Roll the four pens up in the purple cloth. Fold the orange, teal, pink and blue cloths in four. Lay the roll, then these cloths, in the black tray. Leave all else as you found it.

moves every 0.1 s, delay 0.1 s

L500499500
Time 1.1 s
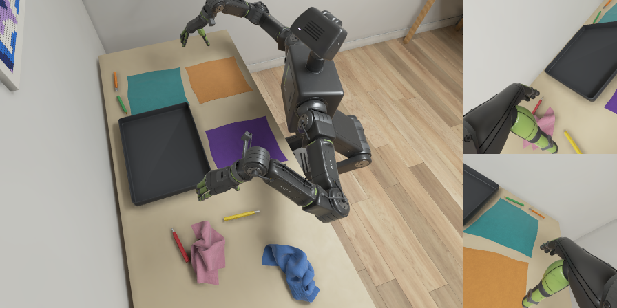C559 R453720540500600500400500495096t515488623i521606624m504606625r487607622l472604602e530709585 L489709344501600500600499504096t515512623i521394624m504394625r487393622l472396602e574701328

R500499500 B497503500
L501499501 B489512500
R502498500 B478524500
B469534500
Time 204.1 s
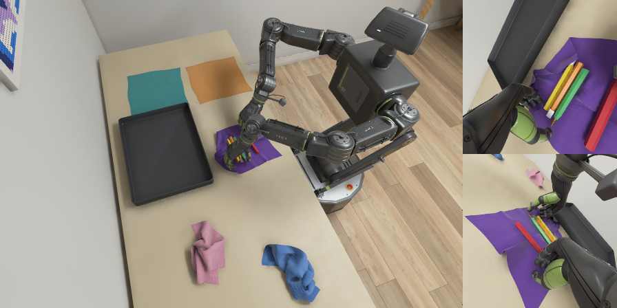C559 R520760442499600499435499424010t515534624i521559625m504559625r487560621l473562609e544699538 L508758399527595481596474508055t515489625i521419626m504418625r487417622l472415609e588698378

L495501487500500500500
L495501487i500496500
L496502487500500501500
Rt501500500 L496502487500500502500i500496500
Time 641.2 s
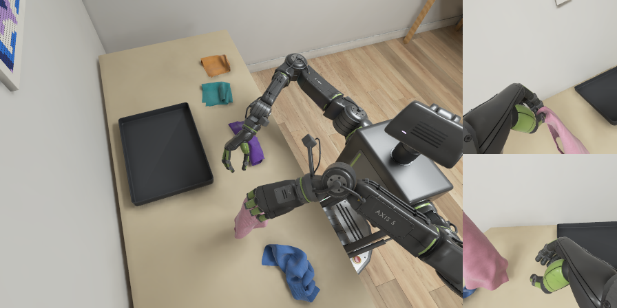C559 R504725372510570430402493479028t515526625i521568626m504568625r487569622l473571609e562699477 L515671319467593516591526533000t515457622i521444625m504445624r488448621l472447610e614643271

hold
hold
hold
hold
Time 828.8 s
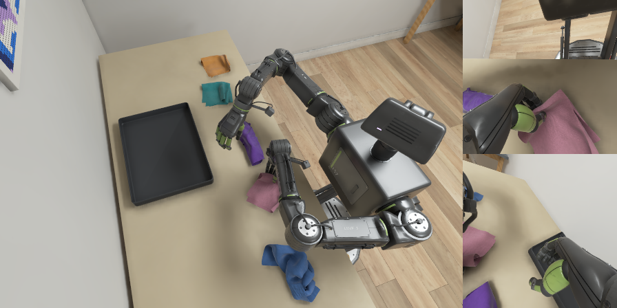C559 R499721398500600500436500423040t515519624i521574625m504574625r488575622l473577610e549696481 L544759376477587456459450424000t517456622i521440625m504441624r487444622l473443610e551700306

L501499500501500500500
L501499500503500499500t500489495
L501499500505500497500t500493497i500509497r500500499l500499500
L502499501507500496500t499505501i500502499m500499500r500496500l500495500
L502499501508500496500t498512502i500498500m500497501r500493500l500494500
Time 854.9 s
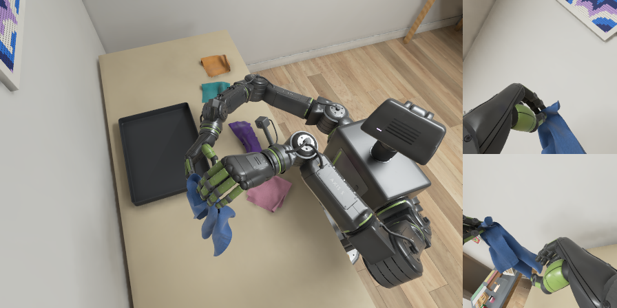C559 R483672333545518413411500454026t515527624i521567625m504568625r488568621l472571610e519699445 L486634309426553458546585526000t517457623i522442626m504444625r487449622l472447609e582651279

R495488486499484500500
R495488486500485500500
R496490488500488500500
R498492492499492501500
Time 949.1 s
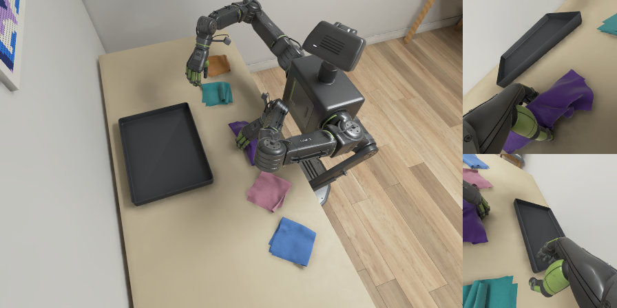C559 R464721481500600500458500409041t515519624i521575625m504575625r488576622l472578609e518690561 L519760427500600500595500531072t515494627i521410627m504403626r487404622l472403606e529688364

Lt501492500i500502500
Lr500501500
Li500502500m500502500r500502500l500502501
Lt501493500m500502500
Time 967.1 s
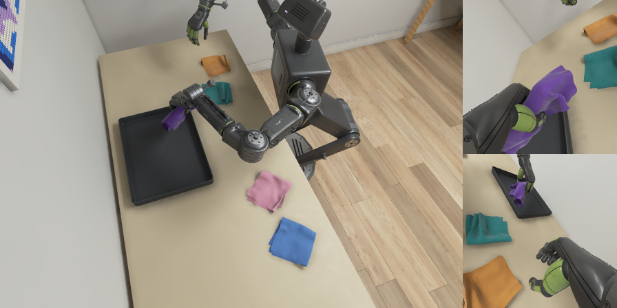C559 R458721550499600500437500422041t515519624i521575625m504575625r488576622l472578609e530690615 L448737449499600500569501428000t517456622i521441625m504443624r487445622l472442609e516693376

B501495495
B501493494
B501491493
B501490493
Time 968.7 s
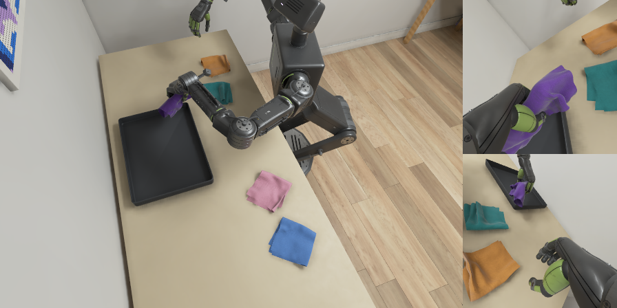C559 R459721567500600500433500426041t515519624i521575625m504575625r488576622l472578609e535690628 L444737466500600500565501424000t517456622i521441625m504443624r487445622l472442609e507693389

hold
hold
L498499496500501500500
L494499493500503500500
L490499489500505500500
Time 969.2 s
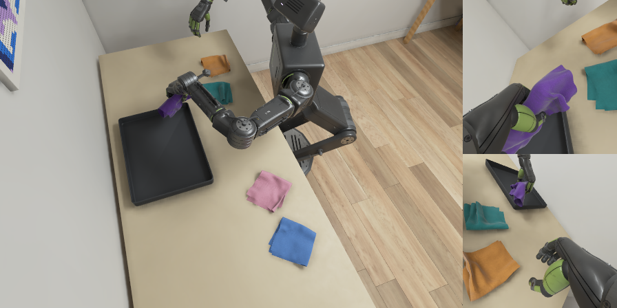C559 R459721567500600500433500426041t515519624i521575625m504575625r488576622l472578609e535690628 L443737465500600500564500423000t517456622i521441625m504443624r487445622l472442609e507694389

L487500487501507501500
L486500486501508501500
L485501486501508501500
L485501487501507501500
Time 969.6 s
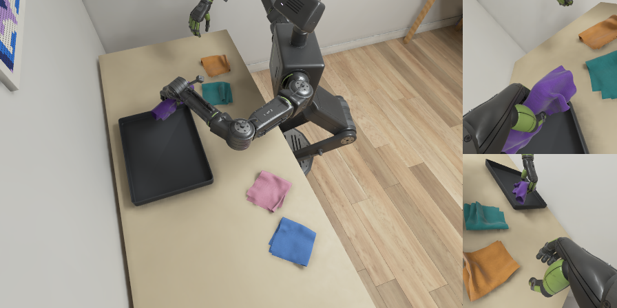C559 R459721567500600500433500426041t515519624i521575625m504575625r488576622l472578609e535690628 L437737460499600502556502417000t517456622i521441625m504443624r487445622l472442609e506696390

L485502487501507501500
L485502487501508501500
L485503487501508501500
L485504488502508501500
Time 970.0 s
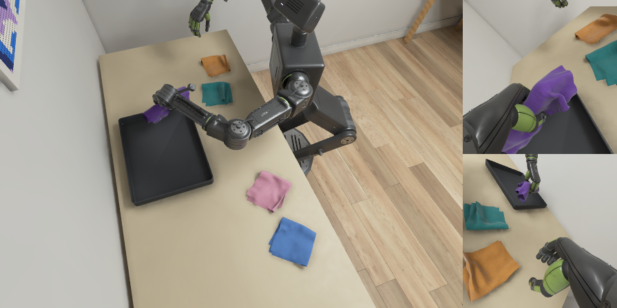C559 R459721567500600500433500426041t515519624i521575625m504575625r488576622l472578609e535690628 L429739455499600504545504411000t517456622i521441625m504443624r487445622l472442609e503700392

L485505489503508502500
L486507489504508503500
L487509489505508503500
L488511490506508502500
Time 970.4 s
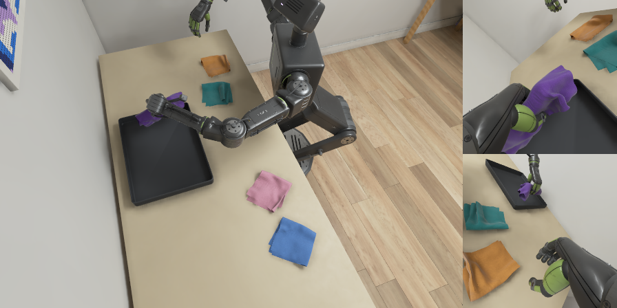C559 R459721567500600500433500426041t515519624i521575625m504575625r488576622l472578609e535690628 L422742451497600509534510406000t517456622i521441625m504443624r487445622l472442609e499704397

L488511491507507502500
L491510493506505502500
L495507495504504502500
L498502498
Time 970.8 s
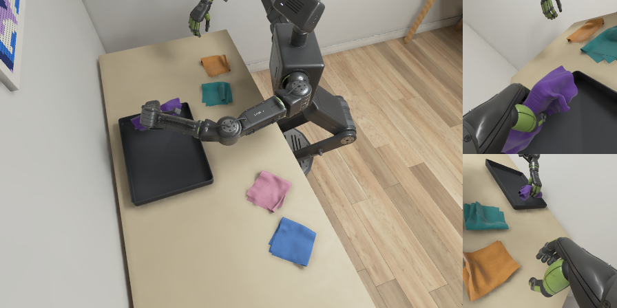C559 R459721567500600500433500426041t515519624i521575625m504575625r488576622l472578609e535690628 L417747448496598519525520405000t517456622i521441625m504443624r487445622l472442609e496709402

hold
hold
hold
L501499499
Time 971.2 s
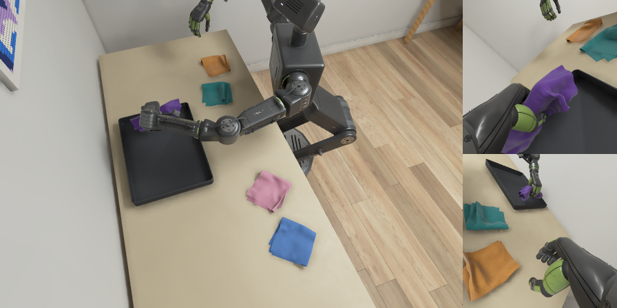C559 R459721567500600500433500426041t515519624i521575625m504575625r488576622l472578609e535690628 L417747448495598520523521405000t517456622i521441625m504443624r487445622l472442609e495710404

hold
hold
hold
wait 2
L502501497502501501500
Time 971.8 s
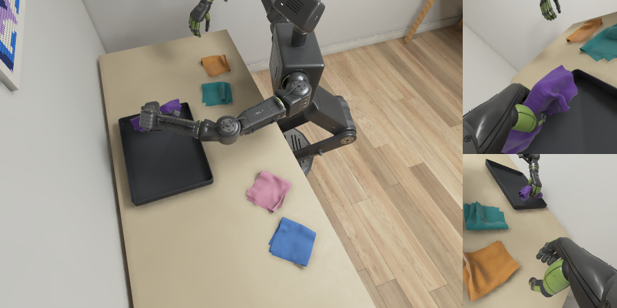C559 R459721567500600500433500426041t515519624i521575625m504575625r488576622l472578609e535690628 L417747448495598520523520405000t517456622i521441625m504443624r487445622l472442609e495710404

L502503495504501501500
L503506493506501501500
L504508492508501502500
L504510492508501502500
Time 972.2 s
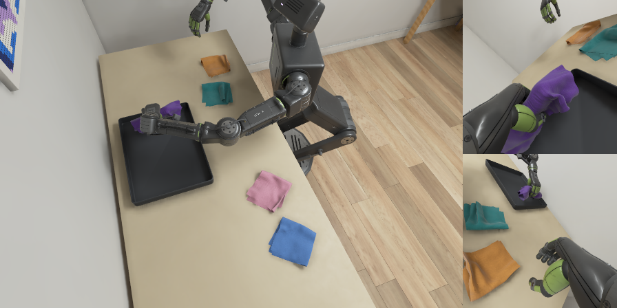C559 R459721567500600500433500426041t515519624i521575625m504575625r488576622l472578609e535690628 L418749446494596526522527406000t516456622i521441625m504443624r487445622l472442609e496714402

L503509493508500502500e504509496
L503508495508500502500
L502508496508500502500
L502508497507500502500
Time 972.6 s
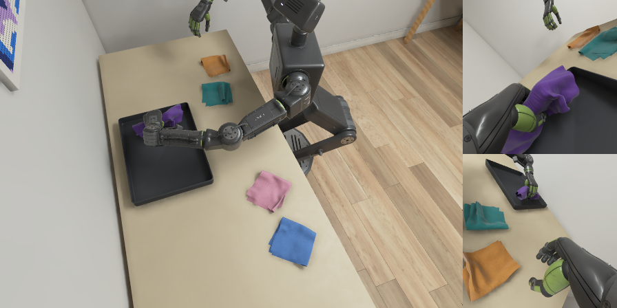C559 R459721567500600500433500426041t515519624i521575625m504575625r488576622l472578609e535690628 L418754444492592538520539410000t516456622i521441625m504443624r487445622l472442609e498718401

L502507497505500502500
L502505496504500501500
L502504497
L502503498501500500500
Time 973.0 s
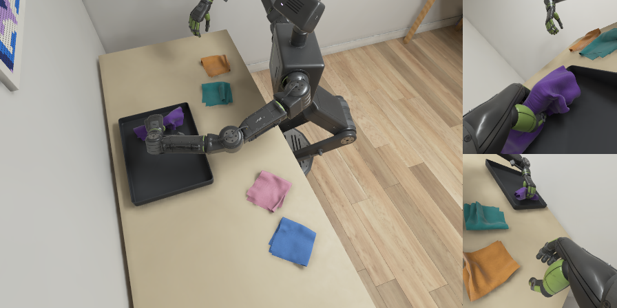C559 R459721567500600500433500426041t515519624i521575625m504575625r488576622l472578609e535690628 L419757443490589545520546413000t516456622i521441625m504443624r487445622l472442609e499721401

L502501498
hold
hold
L501499500
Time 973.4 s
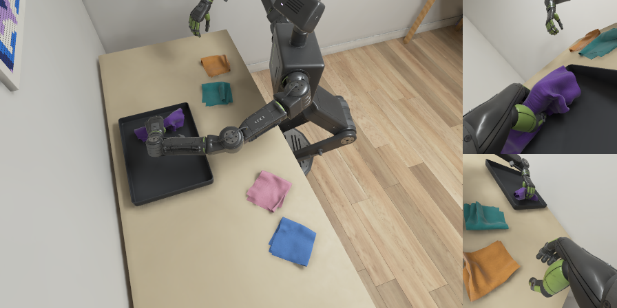C559 R459721567500600500433500426041t515519624i521575625m504575625r488576622l472578609e535690628 L419758442490588546520547414000t516456622i521441625m504443624r487445622l472442609e499722401

hold
hold
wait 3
L501498501500500501500
hold
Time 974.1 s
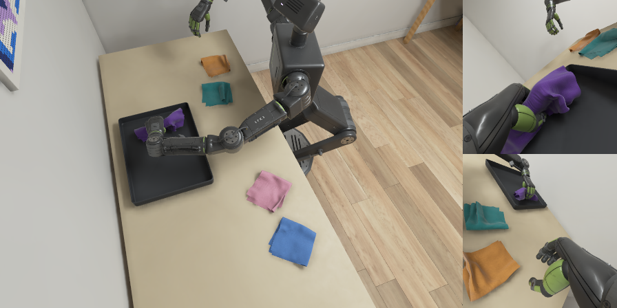C559 R459721567500600500433500426041t515519624i521575625m504575625r488576622l472578609e535690628 L419758443490588546520547414000t516456622i521441625m504443624r487445622l472442609e499722401

hold
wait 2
L501499501500501500500
L501499502500502500500
L500499504500503500500
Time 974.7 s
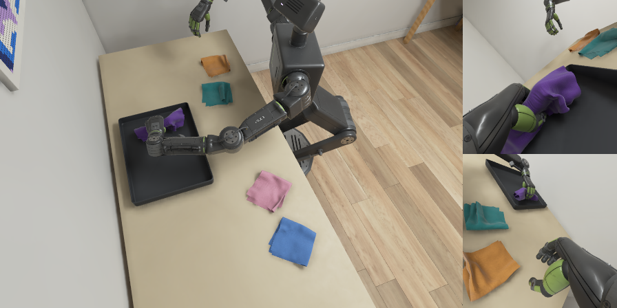C559 R459721567500600500433500426041t515519624i521575625m504575625r488576622l472578609e535690628 L419758443490588546519547414000t516456622i521441625m504443624r487445622l472442609e499722401

L499499506500503500500
L499500507500504500500
L499500506500504500500
L499499505500503500500
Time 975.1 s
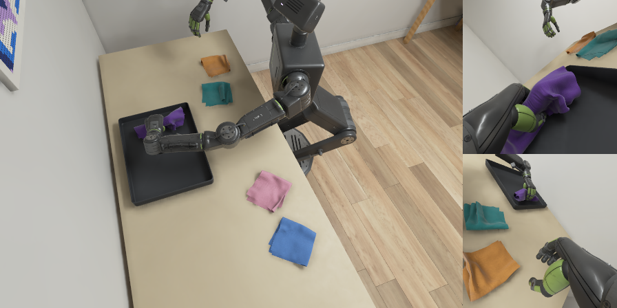C559 R459721567500600500433500426041t515519624i521575625m504575625r488576622l472578609e535690628 L418758445493588546514547413000t516456622i521441625m504443624r487445622l472442609e496721406

L500498503500502500500
Ll500501500
L501499500
hold
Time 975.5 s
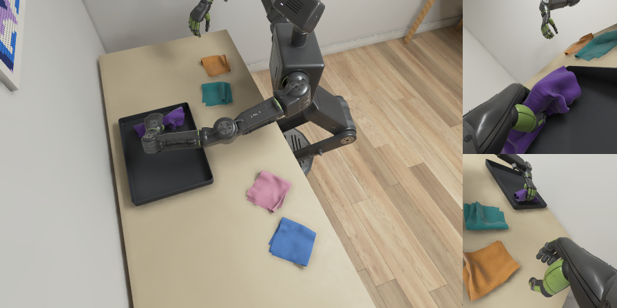C559 R459721567500600500433500426041t515519624i521575625m504575625r488576622l472578609e535690628 L418758447494588547512547413000t516456622i521441625m504443624r487445622l472442609e493720410

hold
hold
L501498499499499500500t500492497i500507498
L501497499498499500500t500493497i500506498
L501497499498499500500t499497499i500504499m501500500r500499499l500499500
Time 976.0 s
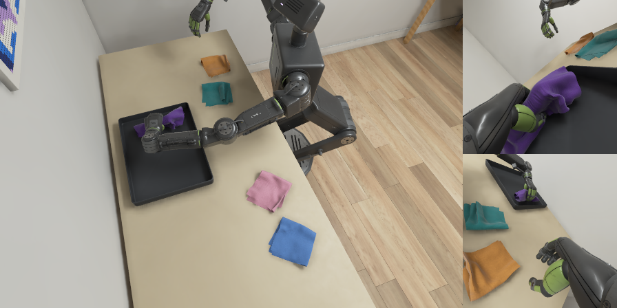C559 R459721567500600500433500426041t515519624i521575625m504575625r488576622l472578609e535690628 L418758447494589546513546412000t517456622i521441625m504443624r487445622l472443609e493720410

L501497499498499500500t499507501i500499500m500496501r500493500l500494500
L501497499498499500500t499514502i500494500m500493501r500492499l501492500
L501497499498499500500t499514502i500494501r500492500l500492500
L501497499498499500500t499516501i500491500m500492500r500491500l500492500
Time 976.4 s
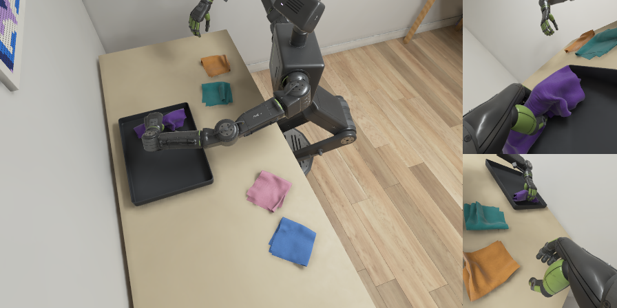C559 R459721567500600500433500426041t515519624i521575625m504575625r488576622l472578609e535690628 L418757446493590542514543411017t515468624i521437625m504437625r487438621l473435609e494720407

L501497499497499500500t499511500i500495500m500495500r500494500
L501498498497499499500t499513500i500494500m500494500r500493500l500494500
L501498498497500499500t500511500i500496500m500495500r500495500l500495500
L501499498497500500500t500511500i500495500m500495500r500495500l500495500
